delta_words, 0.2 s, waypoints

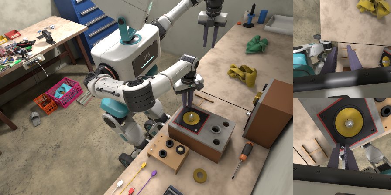R 114 713 612, 0 100 0, -97 0 -25, 15. L 267 556 888, 0 100 0, 89 0 -45, 31. Base. Camera 853, -9 72 69, 99 12 0

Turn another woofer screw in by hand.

R near 1 ccw 29 L right 0 tipaway 0 B500500500
